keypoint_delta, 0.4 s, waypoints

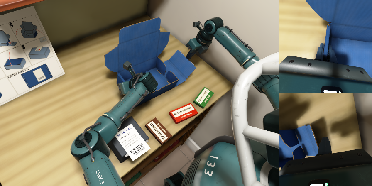R 335 688 748, -17 98 11, 85 9 52, 0. L 19 726 554, -38 79 48, 86 11 50, 13. Base. Camera 758, 10 80 59, 99 -13 0

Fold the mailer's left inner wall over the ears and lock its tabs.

R499502502501500499501500499 L494522496505499502512503506
